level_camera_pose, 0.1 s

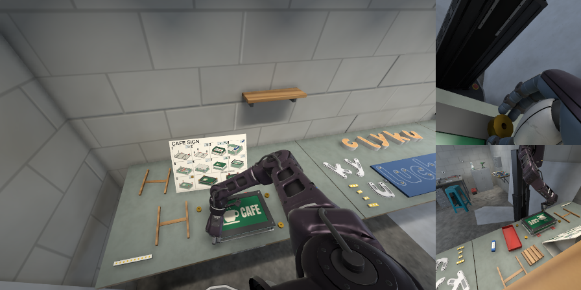R 1 712 224, 1 100 0, -22 0 -98, 26, tips 14 20 104, 20 58 105, 5 59 106, -8 35 50, -18 34 45. Base. Head -28 42. Camera 1607, 0 67 74, 100 0 0
R500678306501600500478500402026t500500500i500500500m500500500r500500500l500500500 B500500500 E500500

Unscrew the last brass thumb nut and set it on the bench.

R500678306500600500437500423018t499504500i500496500m501494499r500499506l501499505
